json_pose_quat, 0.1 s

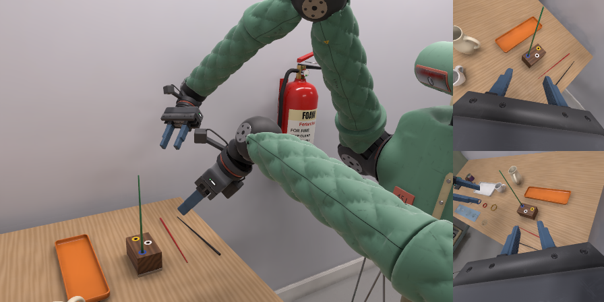R 624 -462 252, 59 51 -62, 56 -81 -14, 35. L 690 -171 221, 40 -53 -75, -79 -61 1, 64. Camera 992 476 579, -48 -82 -32, -87 50 3
{"right": {"position": [0.624, -0.462, 0.252], "rotation": [0.187, -0.868, -0.241, -0.392], "gripper": 0.035}, "left": {"position": [0.690, -0.171, 0.221], "rotation": [0.159, 0.840, -0.413, 0.314], "gripper": 0.064}}

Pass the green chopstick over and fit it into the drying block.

{"right": {"position": [0.623, -0.462, 0.252]}, "left": {"rotation": [0.159, 0.839, -0.414, 0.314], "gripper": 0.067}}
